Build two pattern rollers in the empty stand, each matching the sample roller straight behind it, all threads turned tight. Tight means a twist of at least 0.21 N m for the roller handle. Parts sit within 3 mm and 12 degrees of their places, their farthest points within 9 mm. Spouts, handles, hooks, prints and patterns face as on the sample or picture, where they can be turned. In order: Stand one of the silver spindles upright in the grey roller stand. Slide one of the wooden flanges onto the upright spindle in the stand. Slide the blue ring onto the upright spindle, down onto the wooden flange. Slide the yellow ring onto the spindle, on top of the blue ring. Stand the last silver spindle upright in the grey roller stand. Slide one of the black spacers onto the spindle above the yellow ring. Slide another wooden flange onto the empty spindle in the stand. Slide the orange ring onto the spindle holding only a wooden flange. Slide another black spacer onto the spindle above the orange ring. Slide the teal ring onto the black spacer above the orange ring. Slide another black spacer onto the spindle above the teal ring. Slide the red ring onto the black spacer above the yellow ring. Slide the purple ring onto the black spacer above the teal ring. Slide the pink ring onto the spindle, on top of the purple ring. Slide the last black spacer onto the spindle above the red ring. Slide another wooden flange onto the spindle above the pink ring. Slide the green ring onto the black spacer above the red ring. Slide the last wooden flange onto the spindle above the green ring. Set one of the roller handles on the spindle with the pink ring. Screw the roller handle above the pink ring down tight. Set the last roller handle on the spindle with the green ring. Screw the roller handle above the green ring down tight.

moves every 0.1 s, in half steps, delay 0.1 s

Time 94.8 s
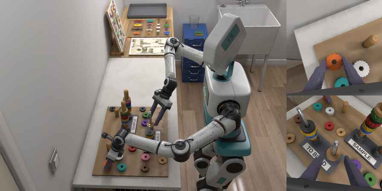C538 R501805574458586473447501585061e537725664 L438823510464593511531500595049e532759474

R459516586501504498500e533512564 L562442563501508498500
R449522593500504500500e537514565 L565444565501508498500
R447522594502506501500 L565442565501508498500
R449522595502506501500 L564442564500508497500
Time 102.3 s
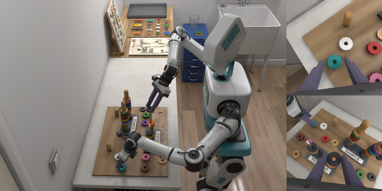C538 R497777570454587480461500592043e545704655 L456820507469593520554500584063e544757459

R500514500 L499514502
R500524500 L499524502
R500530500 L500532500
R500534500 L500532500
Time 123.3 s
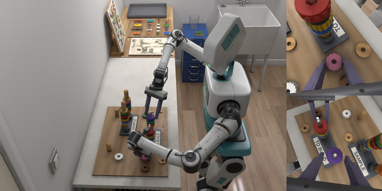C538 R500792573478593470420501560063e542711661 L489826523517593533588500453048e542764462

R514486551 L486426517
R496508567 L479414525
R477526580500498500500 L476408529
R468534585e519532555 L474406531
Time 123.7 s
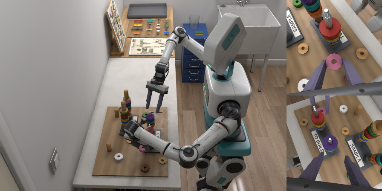C538 R500792584478593469420501560063e546711670 L486810527517593533588500453048e538759465

R464538587501498498500e519532549 L474404531500498500500
R462538586 L476404532
R459538583502498501497 L482410540
R452538580502496501500 L496420554
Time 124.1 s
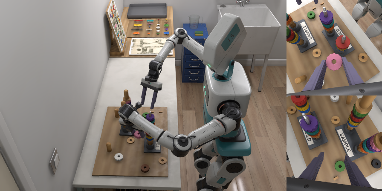C538 R491801605478593469419500558063e551722684 L480787536517593533589500454048e530748476

R442538572 L515438570
R435540563500498500500 L534462581500498500500
R425538552 L547484584
R419538544502498501500 L554494585
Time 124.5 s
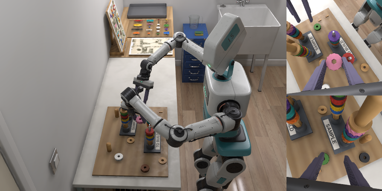C538 R479809618480593468418501557060e550729686 L485778550517593532589500455048e527743482

R415536539 L553500581
R414536537500498503500 L546500570
R421534535500498503500 L536500554e494494516
R430530530 L523500535
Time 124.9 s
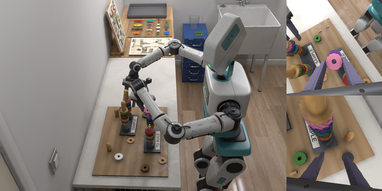C538 R459818628480593468416501555060e540740677 L496777568517593533589500455048e524743488

R445520522 L513500519
R463514513502498501500
R481506507
R493502502
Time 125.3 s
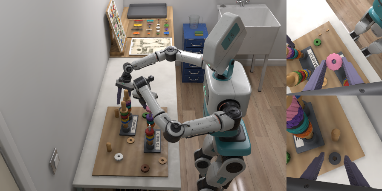C538 R450821631481593468416501554060e536745670 L498778570517593533589500455048e524743489

hold
hold
hold
R500506500 L500510500
R500516500 L500520500
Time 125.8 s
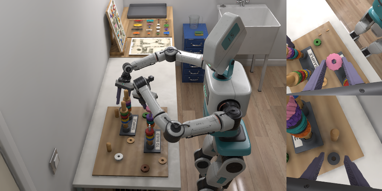C538 R450821631480593468416500554060e535745669 L498778570517593533589500455048e524743489

R500526500 L500528500
R500532500 L498532499
R500528500 L500534500
R500520500500500500460 L500534500
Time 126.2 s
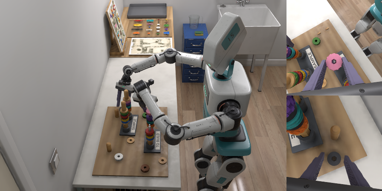C538 R450828631480593468416500554060e535749669 L498785570517593533589500455048e524747488

R500510500500500500460 L500528500
R500506500500500500460 L500520500
L500510500
hold
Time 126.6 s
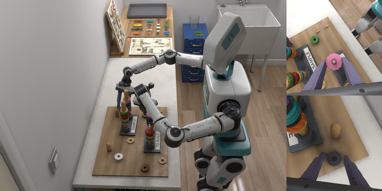C538 R450829631480593468416500554043e535750668 L498790570517593533589500455048e525749487

R500500500500500500490
R500500500500500500490
R500500500500500500490
hold
hold
hold
L500500500500500500515
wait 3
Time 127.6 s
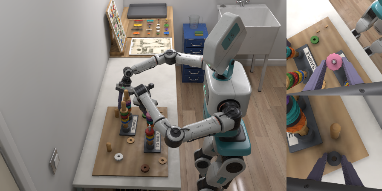C538 R450829631480593468416500554043e535750668 L498790570517593533589500455063e525749487

hold
hold
R500492500 L498498496
R500482500 L495492488
R507464498 L484484476
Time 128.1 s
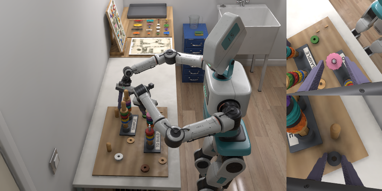C538 R450828631480593468416500554043e535749669 L497789569517593533589500455063e525749486

R518444494 L471480463
R532426490 L454494464
R546414486e533438541 L434524482
R553410487e538436539 L422550490
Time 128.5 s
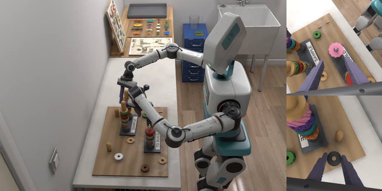C538 R455815630479593469416500554043e538742674 L490787563517593533589500455063e525748486

R554408488e536442532 L419562484500502500500
R554408485e537448528 L430564465
R555408484e536450522 L449566442
R555406484 L468560429
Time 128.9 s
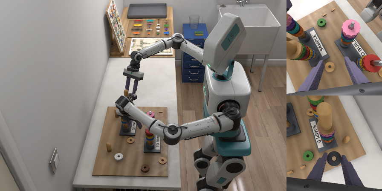C538 R468792627479593469416500554043e549726683 L473802555518592533589499454063e523753492

R554406482 L482550428500500503500
R552408481 L492538441
R553412477 L495524462499502502500
R550424459 L498512480
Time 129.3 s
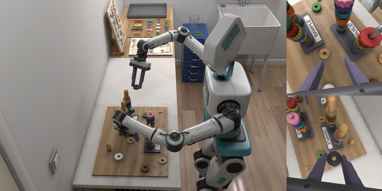C538 R480772622479593469416500554043e556717686 L471811542518593533588500453063e525756486

R545446434e507460480
R533474410
R522500399
R515516395
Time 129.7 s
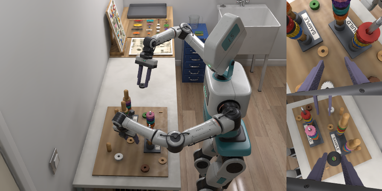C538 R488765607480593469416500554043e556711682 L471811541518593533588500453063e526757486

R512520395
R512520395e469482437
R512522395e471482432
R512522395
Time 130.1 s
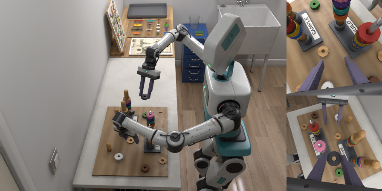C538 R491769584480593469416500554043e548707669 L471811541518593533588500453063e526756486

R512522395
R512520395
R512520395
R511518402
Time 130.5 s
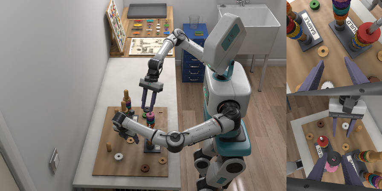C538 R494774561480593469416500554043e542706651 L471811541518593533588500453063e526756486

R511516412
R508512431
R506508455
R502504478
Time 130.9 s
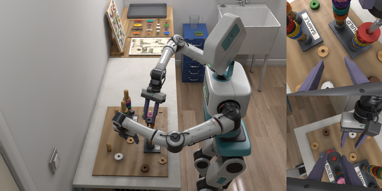C538 R496778543480593469416500554043e539708633 L471811541518593533588500453063e526756486

R501502493
hold
hold
R500508500
R500516500e500500497
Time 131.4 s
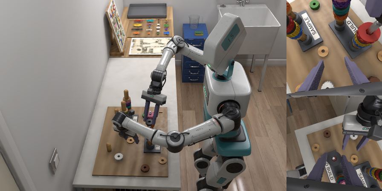C538 R496778542480593468416500554043e539708632 L471811541518593533588500453063e526756486

R500524500e500502497
R499528502
R500530500 L500500500
R500532500
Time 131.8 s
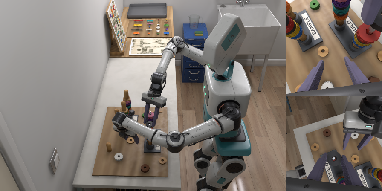C538 R496784542480593468416500554043e538709632 L471811541518593533588500453063e526757486

R500534500
R500534500
R500528500
R500518500
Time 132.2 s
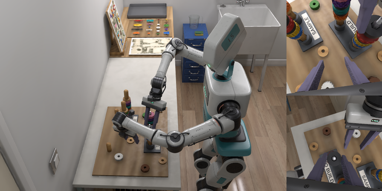C538 R496791542480593468416500554043e537712631 L471811541518593533588500453063e526757486

R500508500
hold
hold
R500500500500502500516
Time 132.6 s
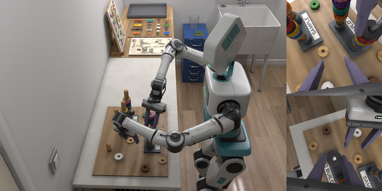C538 R496793542480593468416500554043e536712631 L471811541518593533588500453063e526757486

hold
R500500500500500500500
hold
R500498503
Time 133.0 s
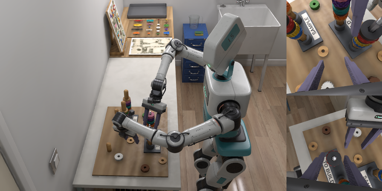C538 R496793542480593469416500554059e537712631 L471811541518593533588500453063e526757486

R505494509 L498504509
R514488517 L496512520
R525480529 L494522539
R539478538 L492530553
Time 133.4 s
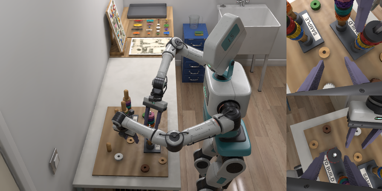C538 R498791545480593468416500555059e537711634 L470813544518593533588500453063e525757488

R563494534500502500500 L490534559
R586514525500504500500 L489532556
R593528526501506498500e534456513 L492524543
R583536538501506498503 L495514527
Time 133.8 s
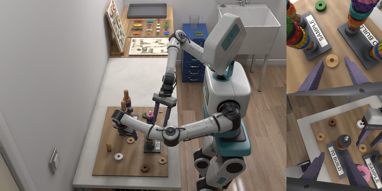C538 R513791552479592468417500556059e542703641 L468820557518593533588500453063e522759498

R545542561501506498500 L497506513
R502544582501508498500
R470542589500506500500
R455540588500504500500
